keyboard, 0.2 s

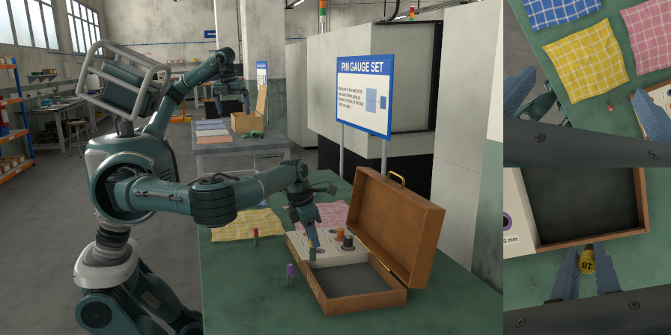R 147 475 977, 26 97 5, 18 0 -98, 17. L -77 180 1525, 9 98 19, 90 0 -44, 110. Base. Camera 634, -1 26 97, 100 5 0

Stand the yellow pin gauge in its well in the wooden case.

R> d6 r1 w42 q2 x17
